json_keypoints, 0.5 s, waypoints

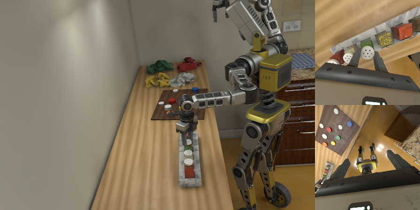R 390 -104 518, 0 0 -100, 0 -100 0, 110. L -12 665 137, 6 1 -100, 15 -99 0, 37. Base. Camera -936 1505 974, 72 -54 -45, -64 -75 -13
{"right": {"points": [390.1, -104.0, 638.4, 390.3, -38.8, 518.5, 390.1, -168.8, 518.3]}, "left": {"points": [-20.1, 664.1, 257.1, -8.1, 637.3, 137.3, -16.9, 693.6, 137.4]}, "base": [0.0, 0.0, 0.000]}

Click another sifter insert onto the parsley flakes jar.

{"right": {"points": [390.3, -103.7, 638.3, 390.5, -38.5, 518.4, 390.3, -168.5, 518.2]}, "left": {"points": [-27.7, 663.2, 254.6, -9.7, 642.1, 135.5, -17.1, 688.7, 135.4]}}
